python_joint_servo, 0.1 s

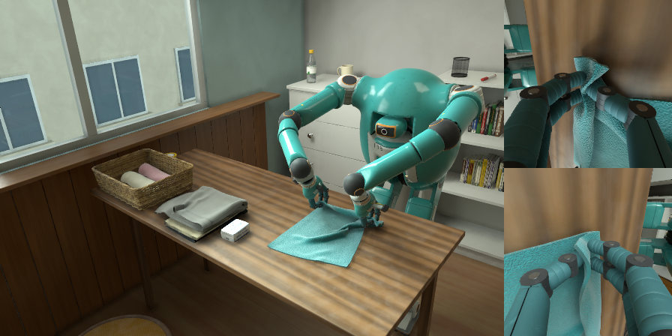R joints 89 38 -77 68 108 -100 -131, 444 -125 796, -58 -1 -82, -82 1 58, 0, tips 0 -9 146, 12 8 148, -12 7 147. L joints 105 32 -106 62 -48 87 41, 450 86 797, -58 0 -81, 81 0 -58, 0, tips 0 6 144, 12 -10 148, -12 -10 147. Torso joints 435. Base. Camera 1623 623 1557, -67 -62 -40, -66 75 -6
right.servo_j([1.550, 0.667, -1.337, 1.185, 1.879, -1.750, -2.292])
right.gripper.move(0.000)
right.move_thumb(0.000, -0.009, 0.146)
right.move_index(0.012, 0.008, 0.148)
right.move_middle(-0.012, 0.007, 0.147)
left.servo_j([1.826, 0.552, -1.841, 1.075, -0.845, 1.523, 0.716])
left.gripper.move(0.000)
left.move_thumb(0.000, 0.006, 0.144)
left.move_index(0.012, -0.010, 0.148)
left.move_middle(-0.012, -0.010, 0.147)
torso.move(0.435)
base.move(0.000, 0.000, 0.000)

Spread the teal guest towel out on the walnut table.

right.servo_j([1.554, 0.752, -1.338, 1.376, 1.800, -1.632, -2.198])
right.gripper.move(0.034)
right.move_thumb(0.000, -0.030, 0.145)
right.move_index(0.012, 0.030, 0.147)
right.move_middle(-0.012, 0.030, 0.147)
left.servo_j([1.886, 0.631, -1.867, 1.289, -0.939, 1.342, 0.834])
left.gripper.move(0.036)
left.move_thumb(0.000, 0.031, 0.146)
left.move_index(0.012, -0.030, 0.147)
left.move_middle(-0.012, -0.030, 0.146)
